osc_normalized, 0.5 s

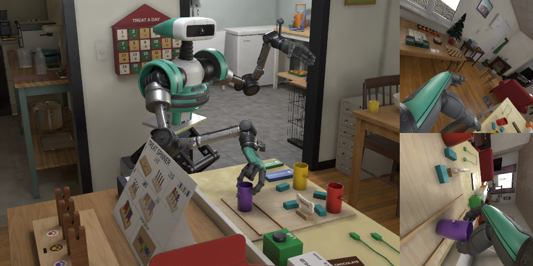R 567 -407 891, -20 -58 -79, 95 -31 -1, 53, tips 15 13 124, 24 81 125, 6 81 125, -10 40 66, -21 39 59. L 479 309 1232, 55 -75 -37, -77 -63 13, 96, tips 15 12 123, 21 -106 124, 4 -106 125, -13 -107 122, -28 -104 102. Base. Camera 1216 -1720 1592, -51 80 -32, 85 53 -1

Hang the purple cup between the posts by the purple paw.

[-0.005, 0.003, -0.008, 0.000, 0.000, 0.000, 0.32, 0.005, 0.117, -0.018, -0.005, -0.055, -0.005, 0.000, -0.053, -0.010, 0.000, 0.000, -0.019, 0.005, 0.000, -0.019, 0.000, 0.000, 0.000, 0.000, 0.000, 0.000, -1.00, 0.000, 0.000, 0.000, 0.000, 0.000, 0.000, 0.000, 0.000, 0.000, 0.000, 0.000, 0.000, 0.000, 0.000, 0.000, 0.000, 0.000, 0.000]
